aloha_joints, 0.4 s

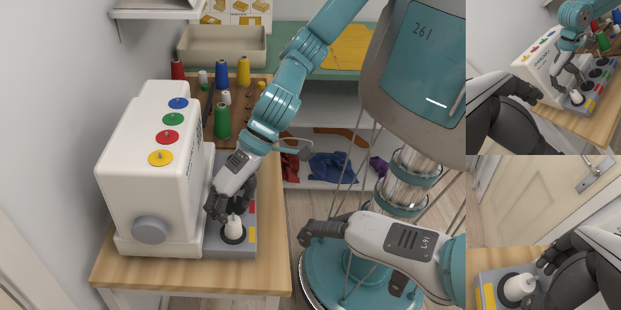R joints 44 3 -52 74 10 -69 39, 551 -1 115, 1 0 -100, 98 21 1, 42, tips 15 17 125, 22 74 125, 4 74 126. L joints 46 50 -36 89 98 -67 -37, 497 237 254, -4 -27 -96, -52 83 -21, 96, tips 15 12 123, 21 -106 124, 4 -106 125. Torso joints 408. Base. Camera 722 368 624, -31 -68 -66, -91 42 0
[0.805, 0.881, -0.630, 1.561, 1.710, -1.176, -0.644, 1.00, 0.015, 0.012, 0.123, 0.021, -0.106, 0.124, 0.004, -0.106, 0.125, 0.776, 0.055, -0.906, 1.291, 0.179, -1.201, 0.680, 0.44, 0.015, 0.017, 0.125, 0.022, 0.074, 0.125, 0.004, 0.074, 0.126, 0.408, 0.000, 0.000, 0.000]

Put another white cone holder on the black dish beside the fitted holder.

[0.806, 0.881, -0.631, 1.561, 1.709, -1.176, -0.644, 1.00, 0.015, 0.012, 0.123, 0.021, -0.106, 0.124, 0.004, -0.106, 0.125, 0.695, 0.297, -0.846, 1.732, 0.270, -1.418, 0.678, 0.46, 0.015, 0.017, 0.125, 0.021, 0.076, 0.125, 0.004, 0.077, 0.125, 0.408, 0.000, 0.000, 0.000]
